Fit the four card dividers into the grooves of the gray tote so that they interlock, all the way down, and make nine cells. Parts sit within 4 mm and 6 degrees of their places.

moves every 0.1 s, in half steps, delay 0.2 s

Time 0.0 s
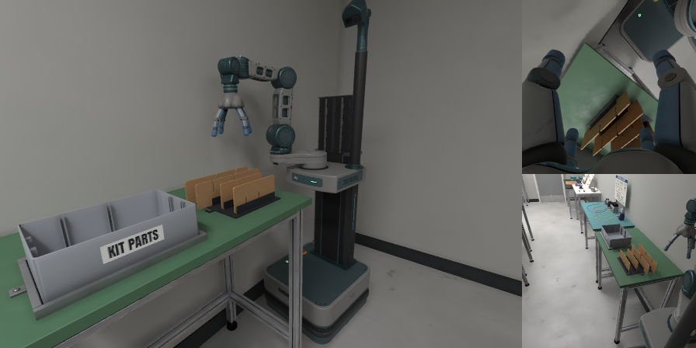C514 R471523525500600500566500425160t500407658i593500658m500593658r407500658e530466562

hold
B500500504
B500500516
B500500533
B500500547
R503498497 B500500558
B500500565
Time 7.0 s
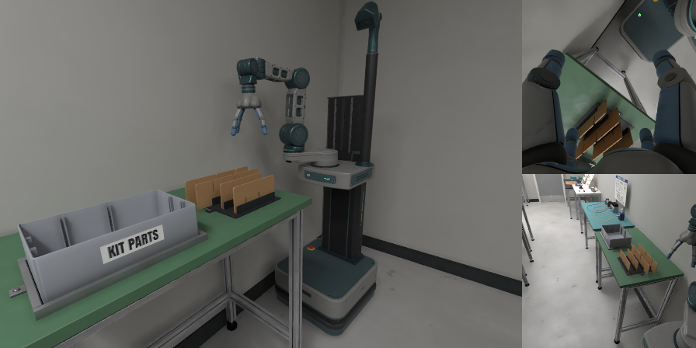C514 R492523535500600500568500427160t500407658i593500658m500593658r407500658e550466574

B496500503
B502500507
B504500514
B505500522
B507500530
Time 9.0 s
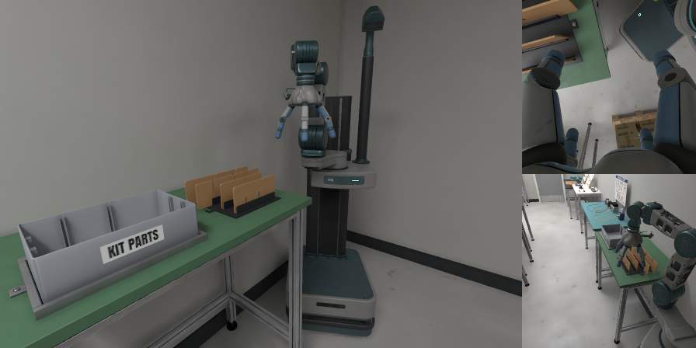C514 R542523467500600500599500485160t500407658i593500658m500593658r407500658e564466533

B519502580
B519502579
B518502577
B517502573
B517502570
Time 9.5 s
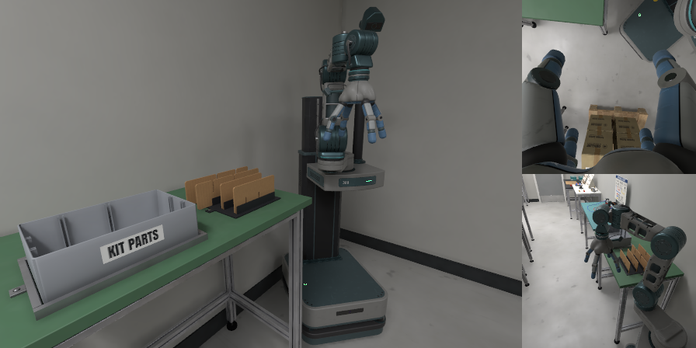C514 R578523445500600500599500517160t500407658i593500658m500593658r407500658e578466515

B516501566
B515501562
B514501559
B512501554
B511501548
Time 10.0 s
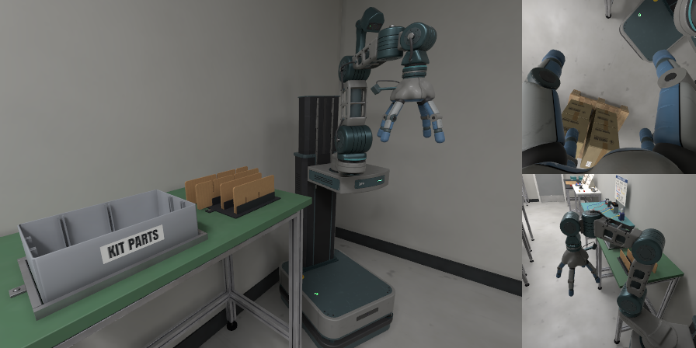C514 R613523437500600500591500542160t500407658i593500658m500593658r407500658e593466504

B510501542
R499500498 B508501536
B506501529
B505501522
B504501516
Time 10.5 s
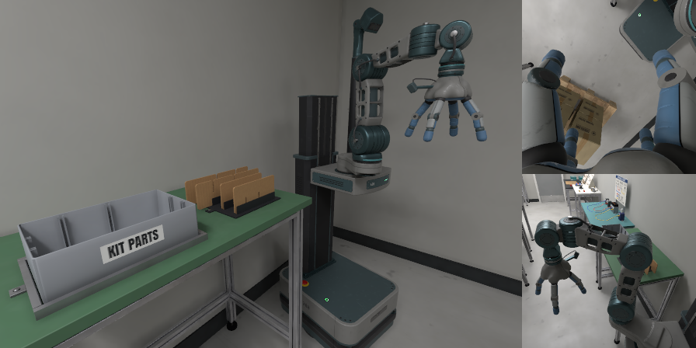C514 R637523436500600500581500558160t500407658i593500658m500593658r407500658e605466499

R497502500 B502501509
R497500500
hold
hold
B500500500
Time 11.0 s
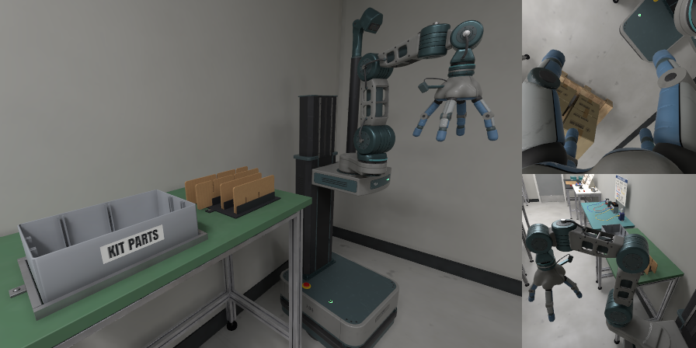C514 R643523437500600500578500562160t500407658i593500658m500593658r407500658e609466498

B502500498
B507500492
B512500485
B518500476
R499500498 B523499469
